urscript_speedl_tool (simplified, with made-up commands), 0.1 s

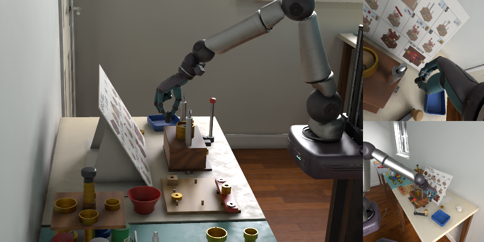R -17 693 1915, 0 100 0, -99 0 -13, 11, tips 15 33 124, 24 59 125, 6 59 125, -10 43 56, -22 41 51. Base. Camera 801, 1 35 94, 100 -4 0

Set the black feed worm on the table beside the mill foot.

speedl(in_tool([-0.004, -0.003, 0.138, 0.00, 0.00, 0.00]), a=5)
rq_move(255)
set_thumb([0.000, 0.000, 0.000])
set_index([0.000, 0.000, 0.000])
set_middle([0.000, 0.000, 0.000])
set_ring([0.000, 0.000, 0.000])
set_little([0.000, 0.000, 0.000])
set_base([0.000, 0.000, 0.00])
